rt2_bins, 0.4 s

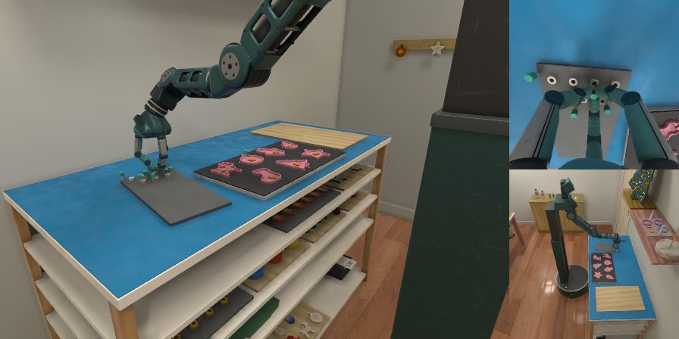R 624 52 818, 0 1 -100, -57 -82 0, 7, tips 0 -13 152, 10 6 152, -9 5 152. Base. Camera -139 509 1115, 61 -71 -34, -76 -65 -1

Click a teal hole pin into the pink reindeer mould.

0 128 127 153 128 128 128 255 128 128 128 128 128 128 128 128 128 128 128 128
